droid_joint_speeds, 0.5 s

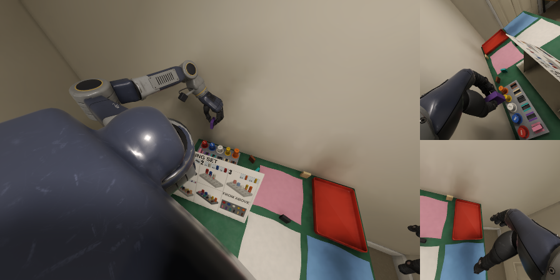R joints 59 57 -62 119 44 -98 34, 460 -239 377, 0 0 -100, 100 0 0, 96, tips 15 -12 123, 21 106 124, 4 106 125, -13 107 122, -28 104 102. L joints 95 89 -94 86 125 -72 -74, 385 428 335, 1 0 -100, -53 85 0, 9, tips 15 -35 124, 24 -59 125, 7 -59 126, -10 -43 56, -22 -42 51. Torso joints 728. Base. Head 52 52. Camera 78 59 803, 38 48 -79, 79 -62 0

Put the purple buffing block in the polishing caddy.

[0.01, -0.02, -0.02, 0.00, -0.02, 0.02, -0.01, 0.00, 0.000, 0.000, 0.000, 0.000, 0.000, 0.000, 0.000, 0.000, 0.000, 0.000, 0.000, 0.000, 0.000, 0.000, 0.000, 0.01, -0.14, -0.10, -0.07, -0.09, 0.04, -0.14, 1.00, 0.000, 0.000, 0.000, 0.000, 0.000, 0.000, 0.000, 0.000, 0.000, 0.000, 0.000, 0.000, 0.000, 0.000, 0.000, 0.007, 0.000, 0.000, 0.000, 0.00, 0.00]
